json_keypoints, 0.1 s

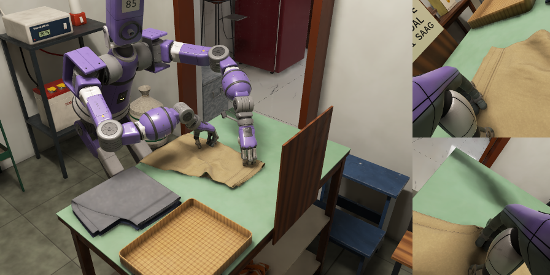R 478 71 818, 0 0 -100, 26 96 0, 30, tips 15 24 124, 21 69 125, 4 69 125, -13 70 122. L 678 88 819, 1 0 -100, -76 65 -1, 30, tips 15 -24 124, 21 -69 125, 4 -69 125, -13 -70 122. Base. Camera 1421 -995 1766, -55 63 -54, 76 65 -2
{"right": {"points": [477.2, 71.1, 938.2, 470.9, 47.0, 818.2, 484.1, 95.5, 818.3], "thumb": [15.1, 23.9, 124.4], "index": [21.2, 68.9, 125.3], "middle": [4.1, 69.4, 125.3], "ring": [-12.5, 70.1, 121.8]}, "left": {"points": [677.0, 87.7, 938.5, 659.1, 103.8, 818.4, 696.7, 71.4, 818.7], "thumb": [14.8, -24.1, 124.4], "index": [20.8, -68.8, 125.4], "middle": [4.1, -68.8, 125.2], "ring": [-12.8, -70.2, 121.8]}, "base": [0.0, 0.0, 0.000]}

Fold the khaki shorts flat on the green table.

{"right": {"points": [478.9, 71.6, 936.0, 472.5, 47.4, 816.0, 485.6, 95.7, 816.0], "thumb": [15.0, 24.8, 123.8], "index": [21.5, 69.3, 125.7], "middle": [4.1, 69.0, 124.9]}, "left": {"points": [678.4, 88.6, 936.4, 660.0, 104.8, 816.3, 697.8, 72.2, 816.5], "thumb": [14.9, -24.3, 123.8], "index": [20.8, -69.4, 125.5], "middle": [4.1, -69.5, 125.3]}}
